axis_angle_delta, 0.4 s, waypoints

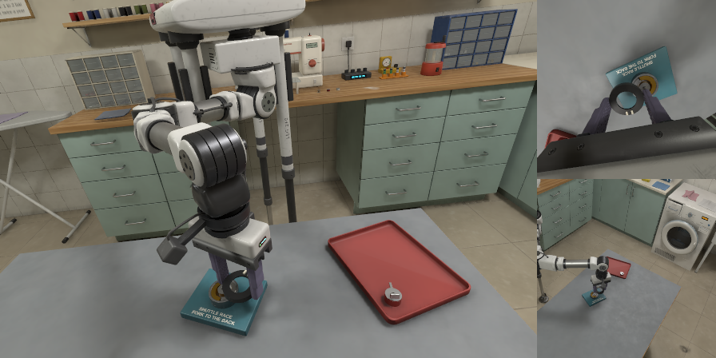R 774 -269 914, -1 0 -100, -82 -57 1, 56. Camera 1094 -327 1275, -81 32 -49, 42 90 -10

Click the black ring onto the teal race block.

position: -0.8 -4.1 0.0; rotation: -0.04 0.02 1.00 10.2; gripper: 4.6
